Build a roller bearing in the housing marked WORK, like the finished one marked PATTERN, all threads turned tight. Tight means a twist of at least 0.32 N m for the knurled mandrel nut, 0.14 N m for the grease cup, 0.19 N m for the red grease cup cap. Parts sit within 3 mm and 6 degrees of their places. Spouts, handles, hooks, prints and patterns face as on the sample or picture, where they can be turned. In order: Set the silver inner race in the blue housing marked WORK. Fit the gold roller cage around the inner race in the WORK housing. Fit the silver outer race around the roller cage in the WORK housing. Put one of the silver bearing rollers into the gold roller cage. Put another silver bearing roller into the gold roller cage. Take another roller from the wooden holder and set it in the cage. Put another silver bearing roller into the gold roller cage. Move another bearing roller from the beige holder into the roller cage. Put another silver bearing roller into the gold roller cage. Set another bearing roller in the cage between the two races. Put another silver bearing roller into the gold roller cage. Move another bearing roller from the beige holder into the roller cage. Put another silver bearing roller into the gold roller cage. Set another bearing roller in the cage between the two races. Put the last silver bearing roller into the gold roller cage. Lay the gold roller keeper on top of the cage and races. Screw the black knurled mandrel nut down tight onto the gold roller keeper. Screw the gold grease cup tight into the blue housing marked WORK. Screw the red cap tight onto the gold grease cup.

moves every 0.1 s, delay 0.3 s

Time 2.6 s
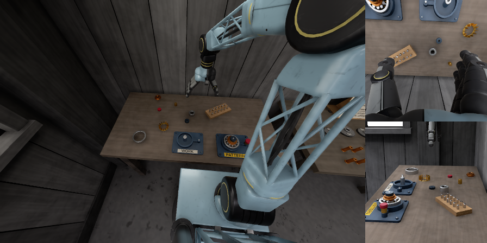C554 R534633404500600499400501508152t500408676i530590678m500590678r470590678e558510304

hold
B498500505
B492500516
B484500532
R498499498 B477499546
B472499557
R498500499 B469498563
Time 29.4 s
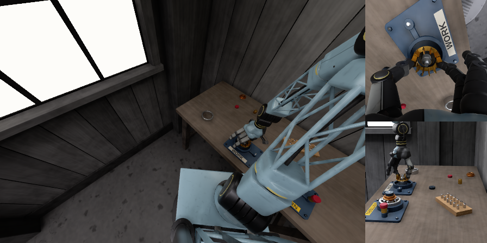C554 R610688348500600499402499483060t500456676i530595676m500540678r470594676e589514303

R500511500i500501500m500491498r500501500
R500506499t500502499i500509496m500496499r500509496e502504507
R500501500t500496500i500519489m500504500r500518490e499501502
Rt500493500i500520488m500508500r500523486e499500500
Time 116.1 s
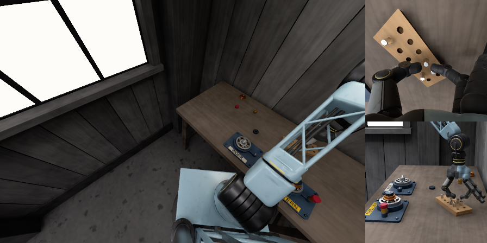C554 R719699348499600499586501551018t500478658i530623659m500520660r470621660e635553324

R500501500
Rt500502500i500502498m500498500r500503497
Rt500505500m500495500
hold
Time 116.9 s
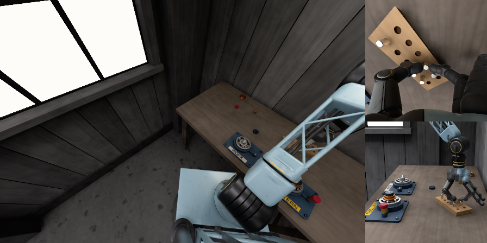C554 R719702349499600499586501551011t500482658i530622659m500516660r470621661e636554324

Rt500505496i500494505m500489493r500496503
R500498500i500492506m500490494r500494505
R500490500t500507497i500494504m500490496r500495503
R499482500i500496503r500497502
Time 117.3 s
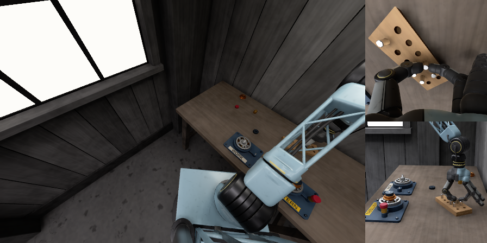C554 R719702348499600499586501551008t500482658i530619662m500514659r470617663e636554324

R495475500i500499501r500497502
R488472501m500490495r500493504
R472476502
R457483503
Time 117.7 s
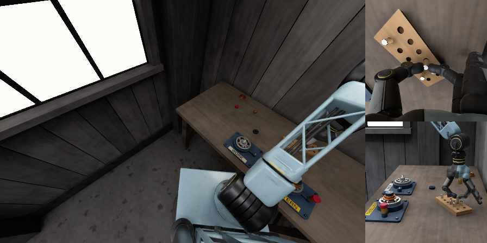C554 R718696349499600499586501551007t500483657i530607671m500514660r470610668e635552324

R447490504i500499500r500495502
R445494504r500495502
R444496504i500499500r500495503
R444497505i500495503r500494502
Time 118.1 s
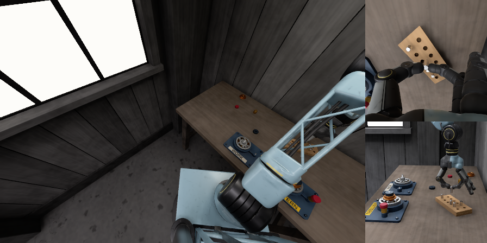C554 R705687350500600499586500551007t500483657i530608670m500514660r470603673e625542322

R443497505i500493504
R444497504
R444497504
R444497504500501501500i500497501
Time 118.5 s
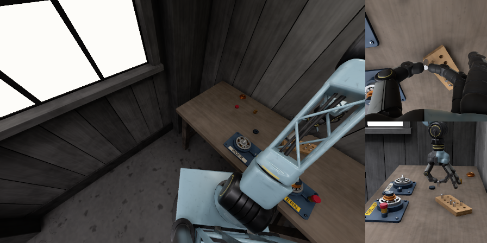C554 R681686351500600499586500551007t500483658i530605672m500514660r470596676e611531321

R444497504
R444497504
R443497505i500497501
R443497505
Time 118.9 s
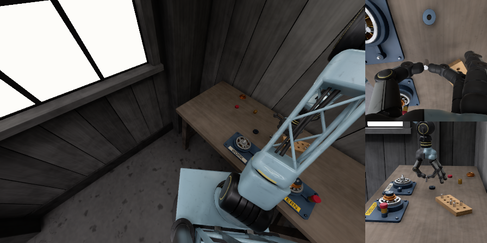C554 R656684353500600500586500550007t500483658i530599675m500514660r470594676e597524318

R444497504
R445497504
R449501504
R455506504
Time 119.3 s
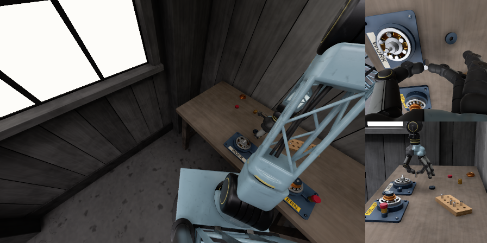C554 R632683355500600499586500550007t500483658i530596676m500514660r470594676e583518315

R471512502
R487516501
R496512500
hold
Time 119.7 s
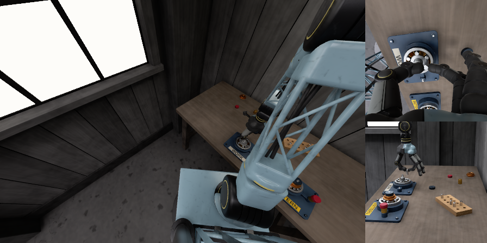C554 R611684357500600499586500550007t500483657i530596676m500514660r470594676e572515313

R500499500500500500500
hold
hold
R500505499499500502500
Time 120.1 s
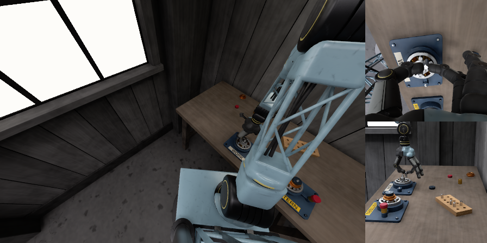C554 R609688356500600499586501550007t500483657i530596676m500514660r470594676e573516317

R500509499499500504500
R501510500
R501508500
R499508499
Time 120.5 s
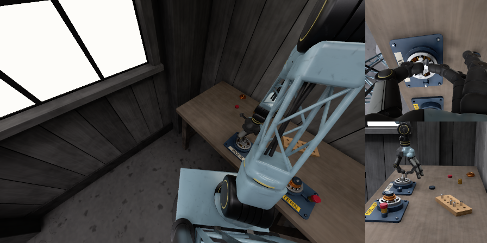C554 R609690356498600498586503550007t500483657i530596676m500514660r470594676e574517318

R500509500t500504498i500499500m500492496
Rt500501499m500497499
R500501500t500499500i500501500m500501500
Ri500501500
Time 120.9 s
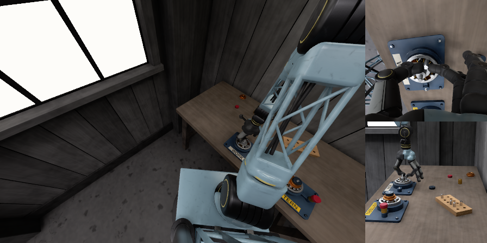C554 R609694356496600498586504550007t500483657i530596676m500514660r470594676e577519320

Rt500499500
Rt500499500m500501500
Rt500497500i500503498m500503500r500504498
Rt500495500m500505500
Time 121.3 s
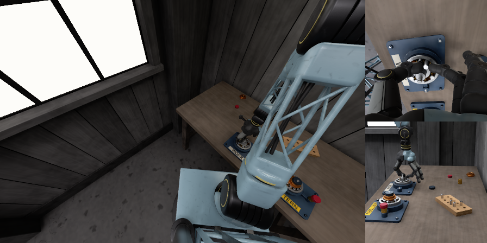C554 R609694356496600498586504550010t500482658i530596676m500516660r470594676e578520322

Rt500496500i500510495m500504500r500511495
Rt500498500i500518490m500502500r500518491
Ri500519488r500516491
Ri500516489r500515489
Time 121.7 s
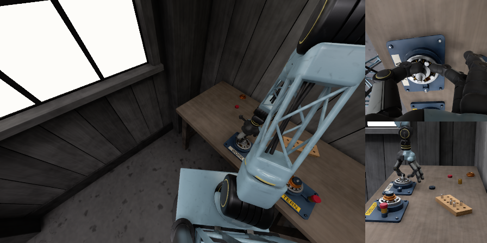C554 R609694356496600498586504550017t500479658i530598674m500519660r470597674e578520321

Ri500510492r500512491
Ri500506495
Ri500503497r500505496
R500498500i500505496r500502498
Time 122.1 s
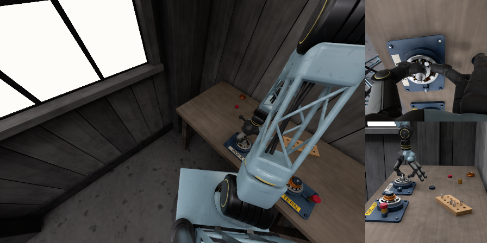C554 R609694356496600498586504550019t500478658i530620661m500520660r470616663e578520321

R501490499
R504481499i500503497e488491487
R515474497
R529473495
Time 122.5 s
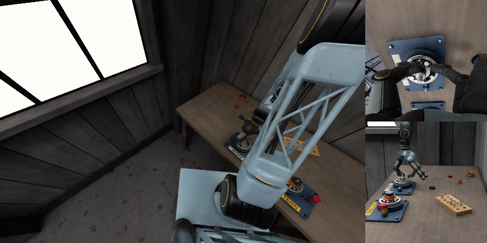C554 R609694356496600498586504550019t500478658i530623659m500520660r470624658e578520321

R544482492
R552492491
R555500491499500499500
R555503491
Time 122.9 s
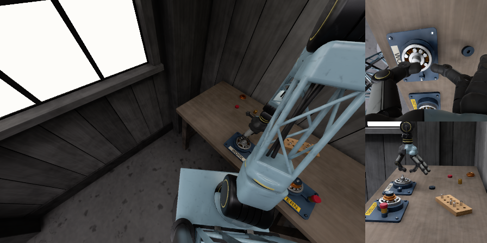C554 R618683355496600498586504550019t500478658i530625657m500520660r470624657e575516314

R555504490500500499500
R556504490
R556504490501500498500
R555504491
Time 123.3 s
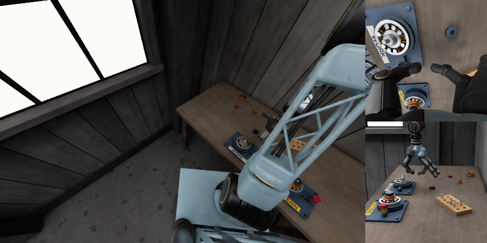C554 R642683351496600498586504550019t500478658i530625657m500520660r470625657e586518315

R554503490
R555503491
R555504491
R555504491
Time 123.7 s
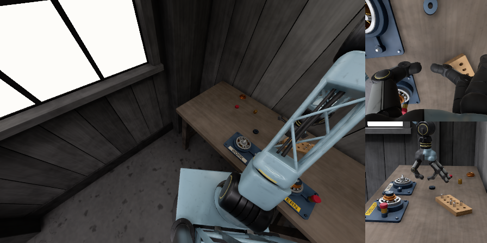C554 R666685347497600499586503550019t500478658i530625657m500520660r470625657e599524317

R555504490500500498500
R554504490
R554504491
R554504491501500499500
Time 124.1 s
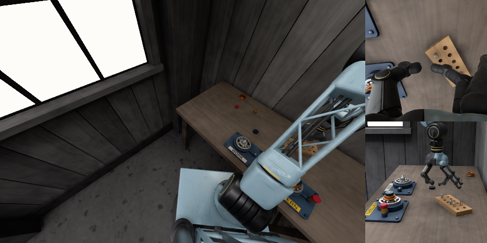C554 R690686343497600498586503550019t500478658i530625657m500520660r470625657e613532318

R550508491
R542512493
R527516496
R513517498
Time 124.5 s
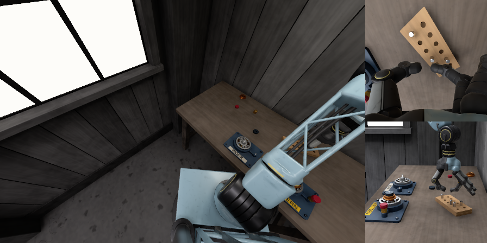C554 R713689339498600499586502551019t500478658i530625657m500520660r470625657e627541318

R503511499
hold
hold
hold
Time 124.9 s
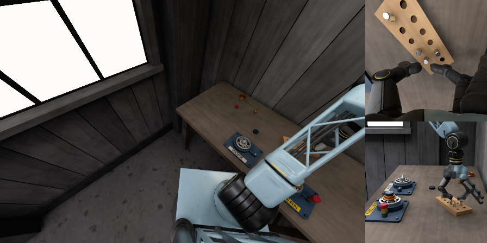C554 R723695337498600499586502550019t500478658i530625657m500520660r470625657e637550318

R500506500
R500512500
R499514500
R499511500
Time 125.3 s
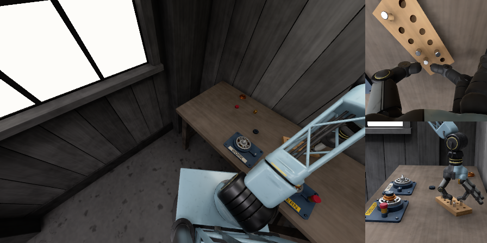C554 R723696337499600499586501551019t500478658i530625657m500520660r470625657e637551318

R500506500
hold
hold
Rt500502500m500498500
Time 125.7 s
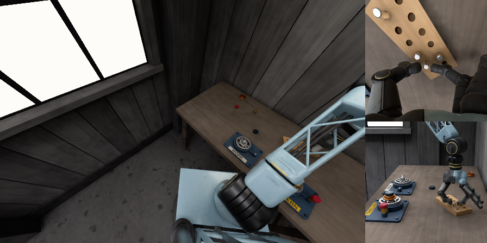C554 R723701337499600499586501550019t500478658i530625657m500520660r470625657e639553319

Rt500505500m500495500
Rm500495500
Rt500504500m500495500
Rt500503500m500495500
Rt500500499m500498498
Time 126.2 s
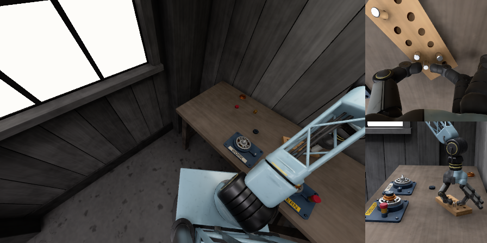C554 R723701337499600499586501551014t500480658i530625657m500517660r470625657e640554319

Rt500502498i500495504m500494496r500495504
Rt500505497i500493506m500490494r500493506
R500499500t500506497i500493506r500492506
R500491500t500507497i500492506m500490495r500492506
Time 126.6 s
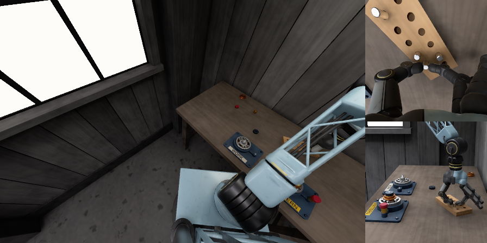C554 R723701337499600499586501551010t500482658i530625657m500515660r470624657e640553319

R499482500i500492506r500492506
R495476500i500492506m500490495r500492505
R490474501500499500500i500492505m500490495r500492505
R475477502500498500500t500504498i500492505m500493497r500492505
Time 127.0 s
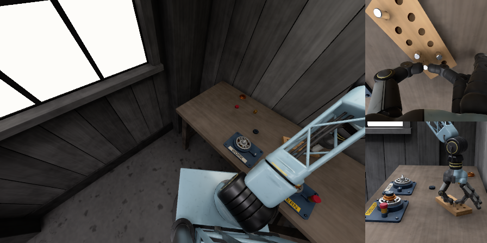C554 R723699337499600499586501551007t500483657i530615664m500513659r470615664e639553319

R459482502500497500500t500503499i500492505m500496499r500492505
R449488504499497500500i500492505r500492504
R447494504499496500500i500494503m500495498r500492504
R446497505500496500500t500503498i500497501
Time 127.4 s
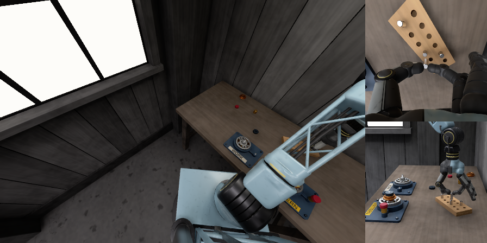C554 R715689338499600500585501552007t500483657i530606671m500513660r470606671e632545317

R445497504500496501500t500503498i500498501m500494497r500496502
R445497504499496501500t500504497i500497501m500493496
R446497505499495501500t500505497i500496502m500492496
R446497505500495501500i500497501r500499501
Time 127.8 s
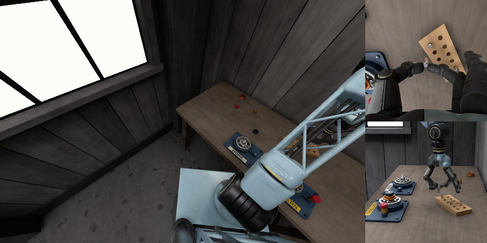C554 R692686339500600500582500557006t500483658i530599675m500512660r470597675e618533315

R446497504500496501500t500506497i500498501m500491495
R445497504500496501500
R445497505500496501500t500506496m500490494r500499500
R446496504500496500500t500507496m500489494
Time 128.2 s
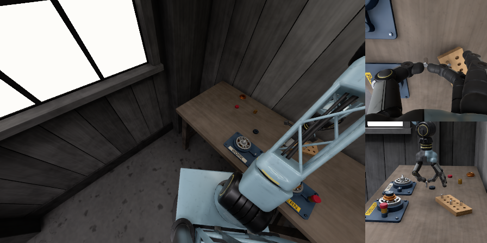C554 R669685341500600499578500563006t500483657i530595676m500512660r470596676e605524313

R446497504499495500500
R445497504499495501500
R447498505500496501500
R451501504500497501500
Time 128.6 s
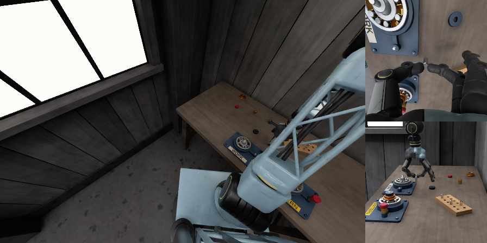C554 R645683343501600499574500567006t500483658i530595676m500512660r470594676e592518310

R458507503500498501500
R473513502
R488516501500499501500
R497510500
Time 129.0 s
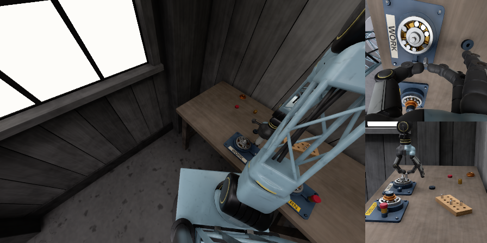C554 R626683345501600499570500571006t500483658i530595676m500512660r470594676e581513307

R499503500
hold
R500500500
R501501500
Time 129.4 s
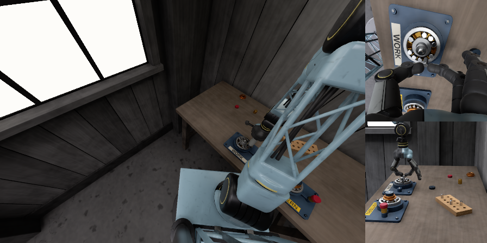C554 R618688345500600499569501572006t500483658i530595677m500512660r470594676e580515310

R501504499
R500507499
R500509499
R501509500
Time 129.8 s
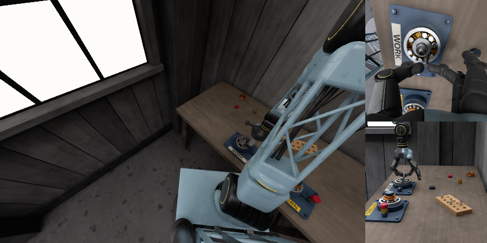C554 R618689345500600499569501572006t500483658i530595677m500512660r470594676e581515310

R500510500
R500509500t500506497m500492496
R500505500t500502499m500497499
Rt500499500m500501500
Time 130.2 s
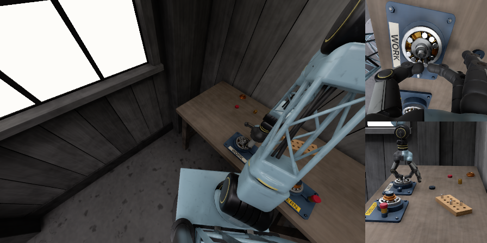C554 R618692345500600499569501572006t500483658i530595677m500512660r470594676e583517313

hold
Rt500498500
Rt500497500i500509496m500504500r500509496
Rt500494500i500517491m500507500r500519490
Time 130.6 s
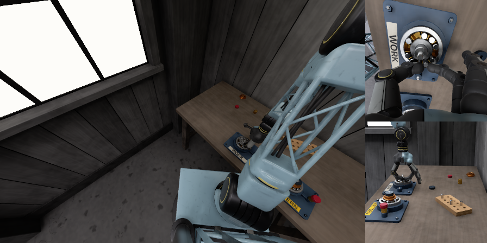C554 R618694345500600499569501572006t500483658i530595677m500513660r470594676e585518315

Rt500496500i500521487r500520489
Ri500519487r500516489
Rr500512491
Ri500508493r500509492
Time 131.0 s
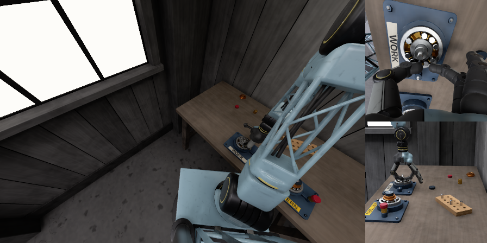C554 R618694345500600499569501572015t500479658i530606671m500517660r470607670e585518315

Ri500504496
Ri500503497r500502498
Ri500505496r500505496
Rr500505496
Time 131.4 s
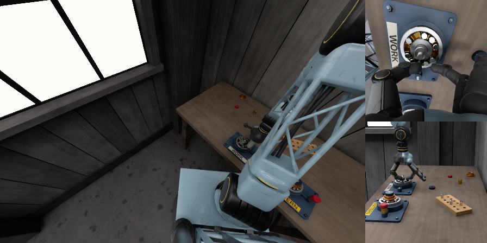C554 R618694345500600499569501572019t500478658i530621660m500520660r470622659e585518315

R500499500
R500491500e493496495
R503483499e488491488
R515479499e494492485
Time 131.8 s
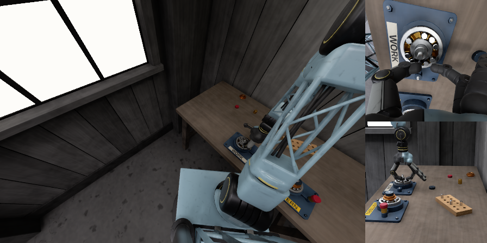C554 R618694345500600499569501572019t500478658i530624658m500520660r470624657e585518315

R529481498500498501500e503495487
R543489498500497501500e515501495
R550497498500496500500e525507502
R553501498500495500500
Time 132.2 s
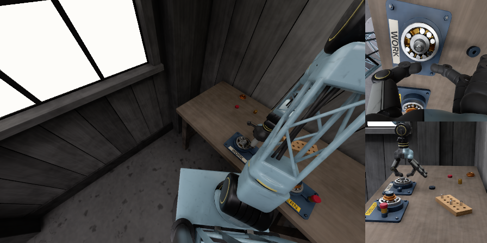C554 R621688345500600499569501572019t500478658i530625657m500520660r470623658e582515311

R554502497500495499500
R553502496500495499500
R553502497500495499500
R553502497500495499500
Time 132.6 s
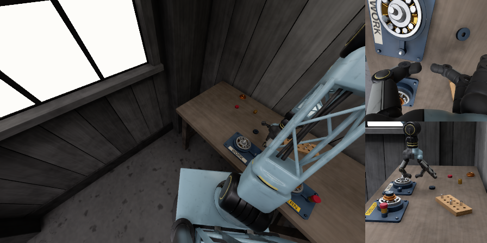C554 R641686344499600499565501576019t500478658i530625657m500520660r470623658e591518310

R553502497500495499500
R552502497500495499500
R553502498500495499500
R553502498500495499500
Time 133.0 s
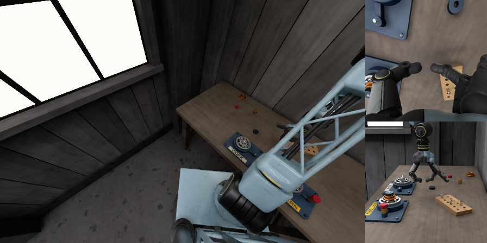C554 R667687342499600499558501582019t500478658i530625657m500520660r470623658e604523311

R553502497500495500500
R552502497500495500500
R551503497501495499500
R546506497501496499500
